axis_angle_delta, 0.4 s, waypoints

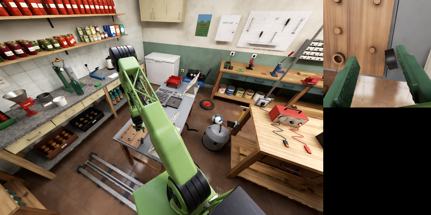R 675 23 146, 16 -3 -99, -55 -83 -7, 56. Base. Camera 13 152 1041, 65 -36 -67, -49 -87 0

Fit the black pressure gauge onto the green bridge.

position: -5.7 2.1 -4.2; rotation: -0.73 -0.66 0.19 12.3
base: 0.0 0.0 0.0
